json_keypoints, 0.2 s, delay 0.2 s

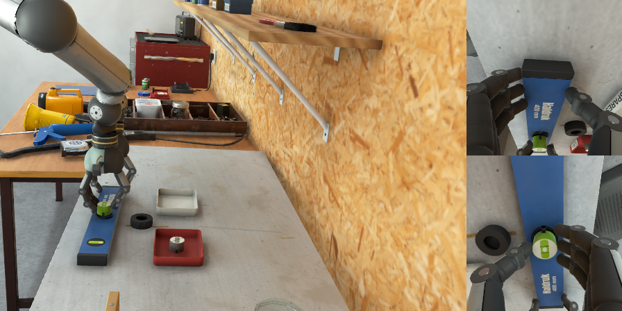R 428 -297 800, 0 1 -100, -93 36 0, 31, tips 0 -25 145, 23 22 146, 0 24 147, -23 23 146. L 486 -133 773, -8 -28 -96, 94 -35 2, 53, tips 0 37 145, 23 -35 146, 0 -33 146, -23 -29 145. Base. Camera 147 -1470 1320, 45 84 -30, 89 -45 8
{"right": {"points": [427.3, -297.6, 919.7, 451.4, -305.6, 799.7, 403.9, -287.5, 799.7], "thumb": [0.0, -24.5, 144.7], "index": [23.0, 21.7, 146.3], "middle": [0.0, 24.0, 146.7], "ring": [-23.0, 23.3, 146.3]}, "left": {"points": [495.7, -100.2, 888.0, 519.5, -145.9, 773.7, 451.6, -120.6, 772.5], "thumb": [0.0, 36.8, 144.5], "index": [23.0, -34.6, 146.2], "middle": [0.0, -33.4, 146.3], "ring": [-23.0, -28.7, 144.7]}, "base": [0.0, 0.0, 0.000]}

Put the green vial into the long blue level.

{"right": {"points": [427.8, -297.9, 916.0, 444.1, -303.3, 795.9, 411.9, -289.9, 796.0], "thumb": [0.0, -19.6, 143.7], "index": [23.0, 19.6, 146.2], "middle": [0.0, 19.5, 145.7], "ring": [-23.0, 21.8, 146.2]}, "left": {"points": [495.7, -101.5, 885.1, 511.3, -144.2, 770.3, 457.1, -123.9, 770.0], "thumb": [0.0, 19.7, 141.6], "index": [23.0, -22.9, 143.8], "middle": [0.0, -22.9, 144.5], "ring": [-23.0, -18.8, 141.7]}, "base": [0.1, -0.1, 0.000]}
